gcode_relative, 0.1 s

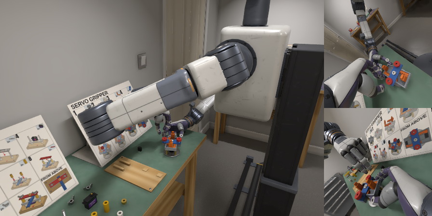R 352 -29 51, -36 90 -26, 93 37 -1, 47, tips 15 15 124, 24 77 125, 6 77 125, -10 43 56, -22 42 51. L 381 16 112, 0 0 -100, 17 99 0, 28, tips 15 -25 124, 24 -68 125, 6 -68 125, -10 -40 66, -22 -39 59. Base. Camera -71 757 596, 48 -78 -39, -86 -52 -1

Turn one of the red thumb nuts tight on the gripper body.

T1 G91 G1 X4.3 Y-2.2 Z0.4 A0.0 B0.0 C0.0 S32.2
T1 M100 (thumb) -0.3 -1.1 0.5
T2 G91 G1 X-0.2 Y0.0 Z-5.1 A0.0 B0.0 C0.0 S27.5
